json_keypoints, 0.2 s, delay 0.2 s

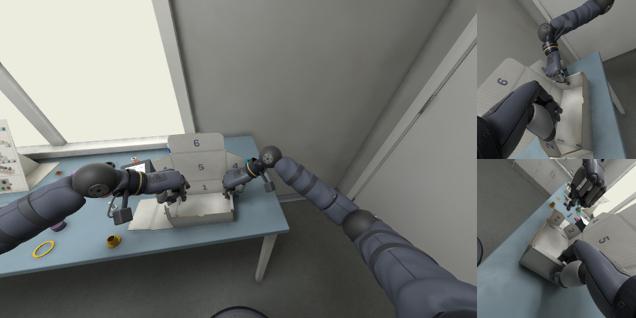R 499 -20 51, 3 13 -99, 1 99 13, 0, tips 14 38 125, 17 57 124, 7 46 60, -10 43 56, -22 42 51. L 448 136 133, 14 -14 -98, -48 85 -19, 0, tips 21 -44 80, 18 -48 125, 6 -44 74, -10 -41 66, -22 -39 60. Base. Camera 129 -10 551, 76 -8 -65, -10 -99 0
{"right": {"points": [496.0, -36.2, 169.9, 499.2, -30.4, 49.7, 499.5, -10.6, 52.3], "thumb": [14.3, 38.1, 124.8], "index": [16.6, 57.0, 124.4], "middle": [6.6, 45.9, 60.0], "ring": [-10.0, 42.9, 55.7], "little": [-21.9, 41.9, 50.8]}, "left": {"points": [431.0, 152.7, 250.9, 443.5, 144.3, 131.5, 453.1, 127.2, 135.3], "thumb": [20.8, -44.0, 80.2], "index": [17.5, -48.3, 124.7], "middle": [6.3, -43.5, 74.1], "ring": [-10.4, -40.5, 66.4], "little": [-22.5, -38.6, 59.6]}, "base": [0.0, 0.0, 0.000]}

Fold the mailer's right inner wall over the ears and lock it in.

{"right": {"points": [500.8, -35.0, 151.0, 500.8, -29.7, 30.7, 501.1, -9.9, 33.2], "thumb": [17.0, 59.3, 116.7], "index": [18.5, 44.0, 119.4], "middle": [6.5, 45.2, 62.3], "ring": [-10.5, 42.4, 56.3], "little": [-21.1, 41.0, 51.5]}, "left": {"points": [409.1, 104.8, 236.4, 444.0, 88.6, 122.3, 448.8, 70.1, 128.2], "thumb": [21.4, -44.6, 80.8], "index": [17.5, -48.2, 124.8], "middle": [6.4, -43.1, 73.9], "ring": [-10.4, -40.5, 66.3], "little": [-22.0, -38.0, 60.4]}}
